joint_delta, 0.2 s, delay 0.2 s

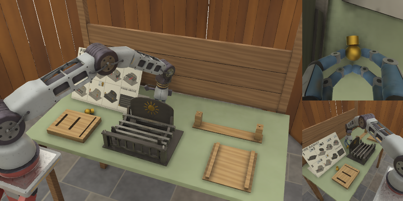R joints 28 72 52 7 61 -45, 870 -323 43, -3 13 -99, 97 24 0, 27, tips 18 -19 147, 18 24 147, -18 5 142, -18 -7 142. Torso joints 519. Base. Camera -332 -814 1057, 74 33 -59, 38 -92 -4

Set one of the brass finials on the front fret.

R509378584527512493485t500519492i500471488m500489494r500512494 B500500500
